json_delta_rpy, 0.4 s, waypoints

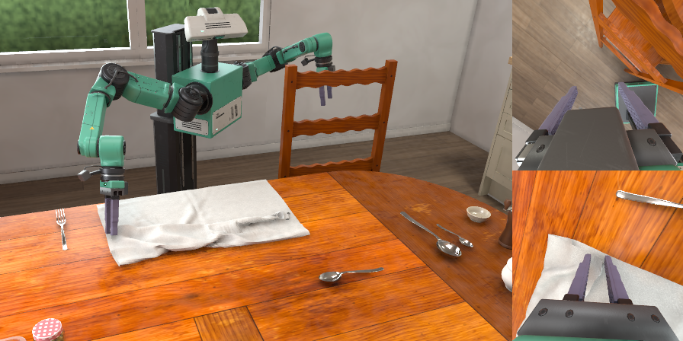R 112 -662 770, 19 -38 -90, -85 40 -35, 26. L 403 329 917, 17 5 -98, 0 -100 -5, 80. Camera 937 -1568 1552, -36 82 -45, 91 42 4

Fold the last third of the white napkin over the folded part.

{"right": {"position": {"x": -21.4, "y": 18.5, "z": 1.0}, "rotation": {"roll": 10.3, "pitch": 4.7, "yaw": 0.4}}}
